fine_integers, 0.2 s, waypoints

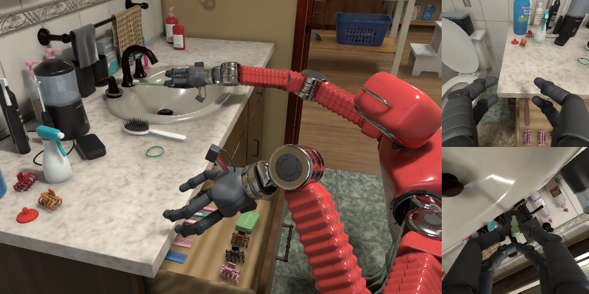R 938 -254 915, 98 -1 -18, 11 84 53, 6, tips 18 -11 146, 18 11 147, -18 5 145, -18 -4 145. L 629 420 937, 85 0 -53, 0 -100 0, 62, tips 18 39 147, 18 -39 147, -18 -39 147, -18 39 147. Camera 413 917 1392, 23 -82 -52, -96 -27 -1
93803,-25431,91451,5054,16952,4031,606,1787,-1122,14605,1842,1084,14660,-1842,501,14496,-1842,-411,14497,62861,41977,93712,-27510,23,-15163,6199,1842,3900,14669,1842,-3899,14665,-1842,-3900,14664,-1842,3890,14664

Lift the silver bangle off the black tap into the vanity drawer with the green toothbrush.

94334,-25500,91162,5053,16947,4031,0,1804,1959,12710,1842,-3400,11265,-1842,-3289,11511,-1842,3467,11412,62878,42016,93636,-27521,-35,-15104,6197,1842,3940,14696,1842,-3935,14667,-1842,-3935,14667,-1842,3925,14667
